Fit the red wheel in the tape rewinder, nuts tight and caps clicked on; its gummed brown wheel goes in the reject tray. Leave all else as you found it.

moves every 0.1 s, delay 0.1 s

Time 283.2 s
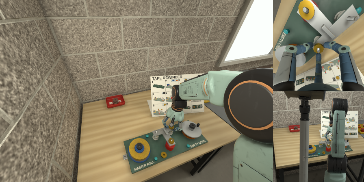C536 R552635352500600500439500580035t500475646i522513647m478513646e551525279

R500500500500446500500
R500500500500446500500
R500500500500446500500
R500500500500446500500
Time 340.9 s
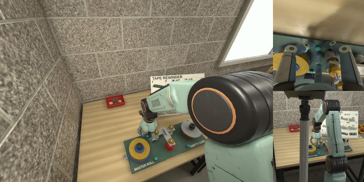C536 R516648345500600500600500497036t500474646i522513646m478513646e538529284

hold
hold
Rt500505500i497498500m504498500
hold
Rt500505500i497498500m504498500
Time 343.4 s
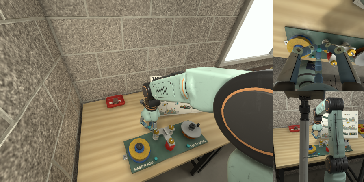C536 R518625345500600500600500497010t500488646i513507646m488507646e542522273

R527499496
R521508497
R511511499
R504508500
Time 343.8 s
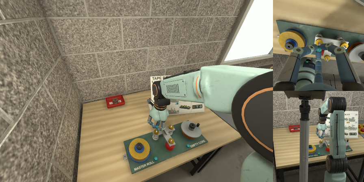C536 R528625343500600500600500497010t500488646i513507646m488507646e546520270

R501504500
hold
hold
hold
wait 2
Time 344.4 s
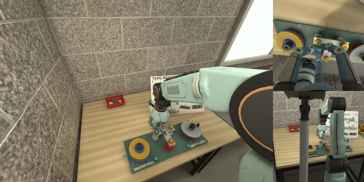C536 R528626343500600500600500497010t500488646i513507646m488507646e546520271

hold
R499502499
R498505499
R498508499
R499509500
R500507500
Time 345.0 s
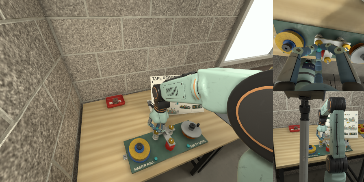C536 R528629343500600500600500497010t500488646i513507646m488507646e545521272

R501506500
hold
R500501500
Ri489496494m512494493
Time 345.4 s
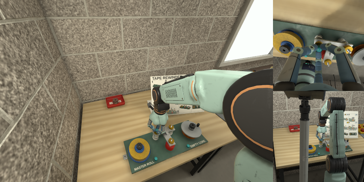C536 R528631343500600500600500497010t500489646i513507646m488507646e545521273

hold
Rt500507497i491496496m509495495
Rt500502499i497498499m503498499
Rt500499500i501500500m499500500
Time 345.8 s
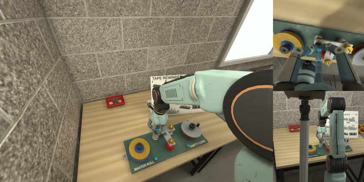C536 R528631343500600500600500497010t500489646i512507646m488507646e545521273

Rt500497500i503501500m497501500
Rt500495500i504502500m496502500
hold
Rt500496500i501501500
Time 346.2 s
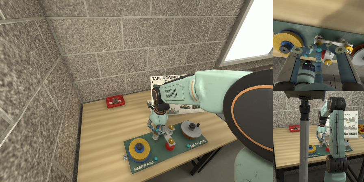C536 R528631343500600500600500497018t500485646i516509646m485508646e545521273

Rt500497500
R500499500
R501495501
R502490501
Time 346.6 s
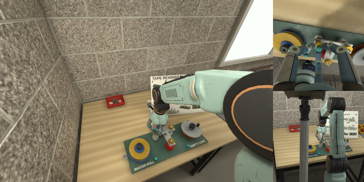C536 R528630343500600500600500497022t500481646i517509646m483509647e545521273

R501489501
R500490500
hold
Ri500501500
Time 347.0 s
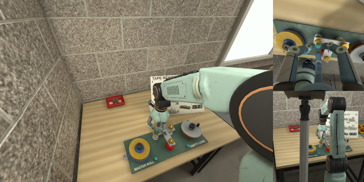C536 R528626343500600500600500497022t500481646i517509646m483509647e546520271

R500500500
hold
Rt500505500i497498500m505498500
hold
Rt500505500i497498500m505498500
Rt500505500i496498500m505497500
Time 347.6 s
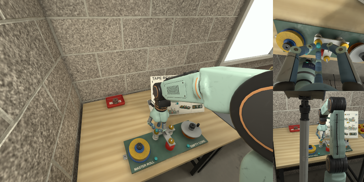C536 R528626343500600500600500497015t500485646i514508646m487508647e546520271

Rt500505500i496498500m505497500
Rt500505500i496498500m505497500
Rt500505500i496497500m505497499
Rt500505500i496497500m505497499
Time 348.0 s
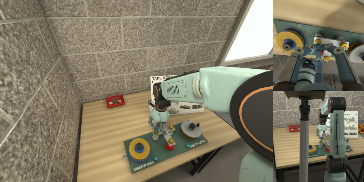C536 R528626343500600500600500497005t500490647i511507646m491505647e546520271

Rt500505500i496497500
R500503500i496497500
R500505500t500502499i498499499
R500507500t500506497i494497496m507495496
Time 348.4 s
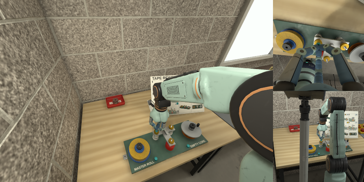C536 R528626343500600500600500497000t500493648i508505647m493505648e546520271

R500508500i494497496
R500510501t500508496i492495495m510494495
R500512501
R500514502
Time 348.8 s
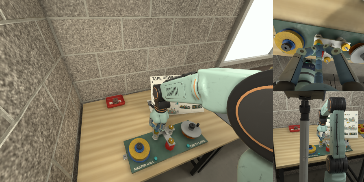C535 R528628343500600500600500497000t500494647i507504647m494505647e545521272

R500516502
R500517502
hold
hold
R500508502t500506497i494496497m508495496
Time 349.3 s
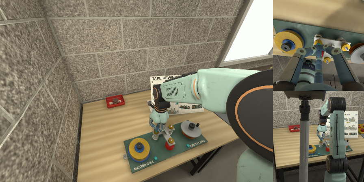C535 R528628344500600500600500497000t500494647i507504646m494505647e545521273

R501499502500501500500t500497499i501500499m499499499
R508484500500507500500t500487500i509505500m490505500
R518472495500514500500t500485500i512507500m487507500
R533476489500521500500t500488500
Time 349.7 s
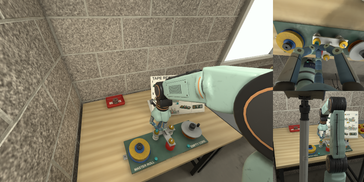C536 R531623342500600500599500489009t500486647i511506646m490506646e546520269

R545488486500526500500
R551496486500528500500
R552499485500528499500
R553501484500528499500
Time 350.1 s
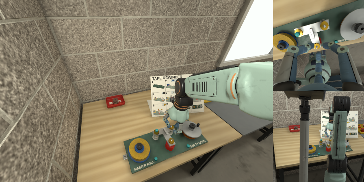C536 R551618337499600500588501452028t500478647i519511647m481511647e551516261

R551505485500528499500
R542516488500524499500
R529527491499519499500
R515535495499512499500
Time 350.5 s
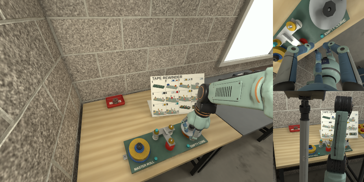C535 R572625331499600500560500420028t500478647i519511647m481511647e555515260

R505538498500505499500
R500530499
R499518500
R500508500
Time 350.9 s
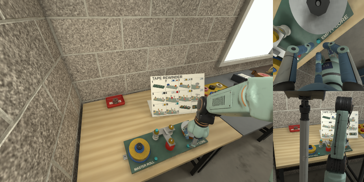C536 R573637330500600500556500417028t500478647i519511647m481511647e556518266

hold
hold
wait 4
R500507500
R500514501
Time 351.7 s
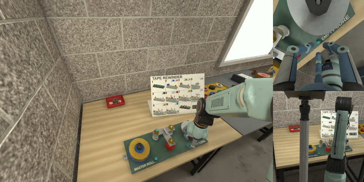C536 R573638330500600500557500418028t500478647i519511647m481511647e556518268

R501519501
R501521500
R500517499
R500510500
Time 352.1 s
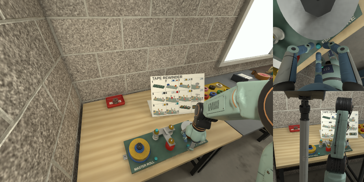C536 R573646330500600500557500418028t500478647i519511647m481511647e558521273

R500505500
hold
hold
hold
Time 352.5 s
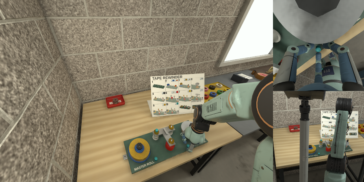C536 R573649330500600500557500418028t500478647i519511647m481511647e558522275

Rt500505500i496498500m505497500
hold
Rt500505500i496497500m505497500
Rt500505500i496497500m505497500
Rt500505500i496497500m505497500
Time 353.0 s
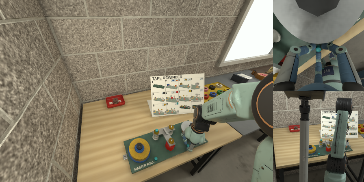C536 R573649330500600500557500418018t500483647i515509647m486509647e558522275

Rt500505500i495498500m505497500
Rt500500499i495498500m501499499
Rt500503498i496498498m505497497
Rt500507496i492495495m510494494
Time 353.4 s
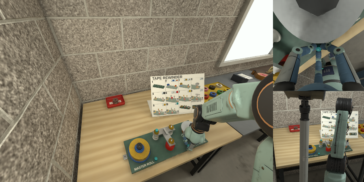C536 R573649330500600500557500418012t500485647i512507647m488507647e558522275

Rt500511495i489493492m514492492
R500496500
R500488500i489494493
R500475500i489494494
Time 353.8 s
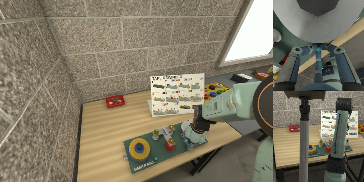C536 R573647330500600500557500418010t500487646i512506646m489506647e558522274

R500462500
R500457501
R500461501
R493470507
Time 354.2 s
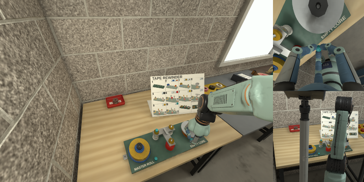C535 R573629330500600500557500418010t500487646i512507646m489506647e555516263

R483477518
R473485528
R466492534
R465499535
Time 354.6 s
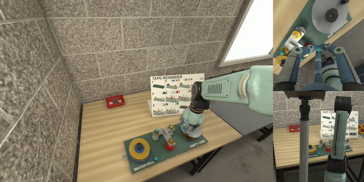C535 R564622339500600500557500418010t500487646i512507646m489506647e554517264

R469506531
R478510522
R488511512
R495509505
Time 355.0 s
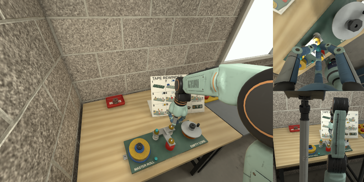C536 R552625351500600499557499418010t500487646i512507646m489506647e552522275

hold
hold
hold
hold
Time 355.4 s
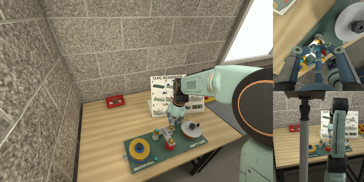C536 R552626352500600500557500418010t500487646i512507646m489506647e551523276

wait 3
R500503500
R500506500
R500508500
R499508500
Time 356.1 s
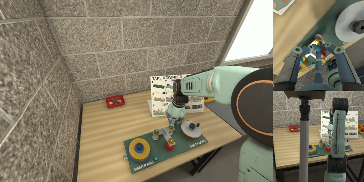C536 R552628351500600500557500418010t500487646i512507646m489506647e551523277

R499507500
R500505500
R501503500
hold
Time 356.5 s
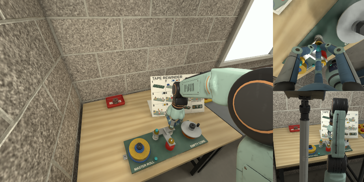C536 R552631351500600500557500418010t500487646i512507646m489507647e551524277

hold
Rt500507497i492495496m510494495
Rt500502499i497498499m503498499
Rt500499500i501501500m499501500
Rt500497500i503502500m497502500
Rt500496500i504502500m496502500
hold
Ri502501500m497502500
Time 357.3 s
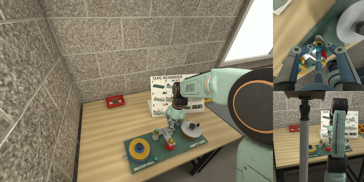C536 R552631351500600500557500418016t500484646i514508646m486508647e551524278

Rt500498500
R500499500
R500494500
R500490500i501501500
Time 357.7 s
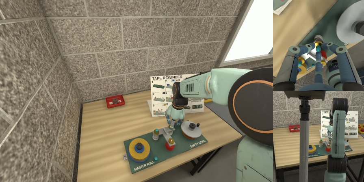C536 R552630351500600500557500418022t500481646i516509646m483510647e552523277

R500489500
R500490501
hold
R500499500
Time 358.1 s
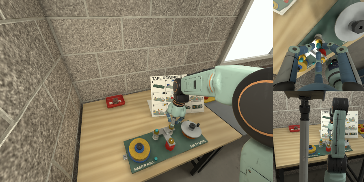C536 R552626352500600500557500418023t500481646i517510646m483510647e551522276

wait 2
Rt500504500i496498500m505497499
hold
Rt500504500
Rt500504500i496498500m504498500
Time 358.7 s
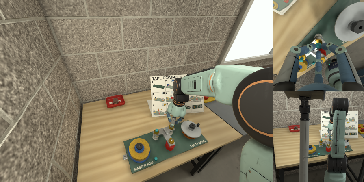C536 R552626352500600500557500418015t500484646i514508646m487508646e551522276

Rt500504500i496498500m503498500
Rt500504500i496498500m504498500
Rt500505500i496497500m504498500
Rt500504500i496497500m504498500
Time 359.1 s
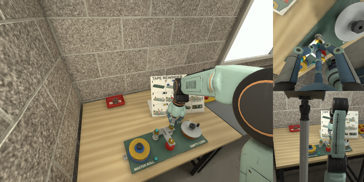C536 R552626352500600500557500418005t500489646i510506646m491505646e551522276

Rt500505500i496497500m504498500
Rt500505500i496498500m504497500
Rt500503499i495498498m504497498
R500503500t500504498i494497497m506496497
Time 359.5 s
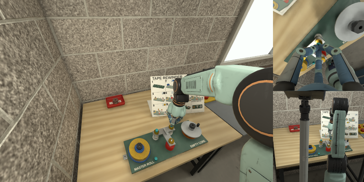C536 R552626352500600500557500418000t500493647i507504648m493504648e551522276

R500505500t500505498i494496497
R500507500t500505498
R500508500
R500510501t500507496i491495495m509495495
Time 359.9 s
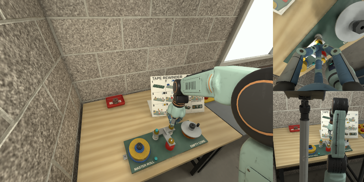C535 R552627352500600500557500418000t500493647i507504647m493504647e551523277

R500513501
R500515501
R500517501
hold
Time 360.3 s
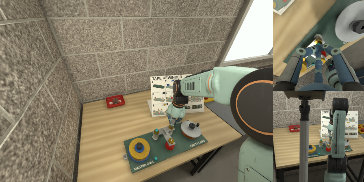C535 R552628352500600501557500418000t500493647i507504646m493504646e551523277

hold
R500508502t500504498i493496497m507496497
R499499501499498500500t500496499i501501499m499501499
R495484495500488500500t500487500i510506500m491506500
R489472485501477500500t500485500i513507500m487507500
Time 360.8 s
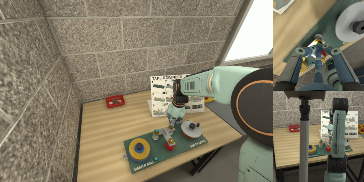C536 R551627351500600499560499420001t500491646i507504646m493504646e551523276

R480476471500465500500
R472488461500455500500
R469496458499452501500
R468498456499451501500i501501500
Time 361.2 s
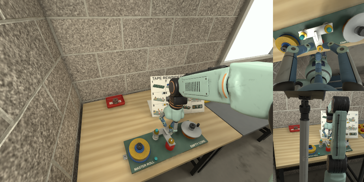C536 R540618335500600500597500474028t500477647i519511647m481511646e550515259

R468500455499451501500
R469504456499452500500
R475515465499458500500
R481527475499467501500
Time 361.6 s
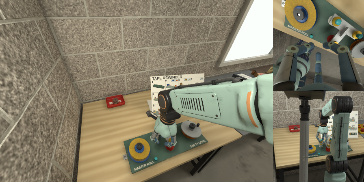C535 R528620319501600501593499537029t500477647i520511647m480511646e551512249

R490536487499480501500
R497538495499491501500
R500529499
R501517500
